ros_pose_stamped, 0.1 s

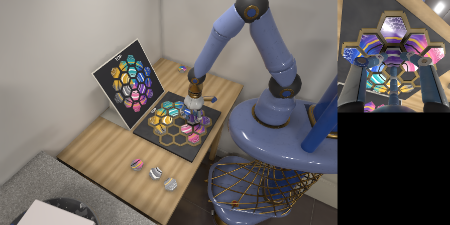R 394 -16 54, 0 0 -100, 36 93 0, 34, tips 0 -24 147, 22 12 147, -22 13 147. Base. Camera 374 728 892, 12 -66 -74, -99 -17 -1
pose: {position: {x: 0.3940, y: -0.0156, z: 0.0543}, orientation: {x: -0.181, y: -0.984, z: -0.001, w: 0.001}}
gripper: {position: 0.0340}
thumb: {thumb_x: 0.0000, thumb_y: -0.0243, thumb_z: 0.1468}
index: {index_x: 0.0218, index_y: 0.0123, index_z: 0.1470}
middle: {middle_x: -0.0222, middle_y: 0.0129, middle_z: 0.1471}
base: {forward: 0.0000, left: 0.0000, turn_left: 0.000}

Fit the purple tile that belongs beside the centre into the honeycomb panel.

pose: {position: {x: 0.3931, y: -0.0157, z: 0.0461}, orientation: {x: -0.179, y: -0.984, z: -0.002, w: -0.001}}
gripper: {position: 0.0195}
thumb: {thumb_x: 0.0000, thumb_y: -0.0125, thumb_z: 0.1423}
index: {index_x: 0.0060, index_y: 0.0033, index_z: 0.1397}
middle: {middle_x: -0.0063, middle_y: 0.0039, middle_z: 0.1398}
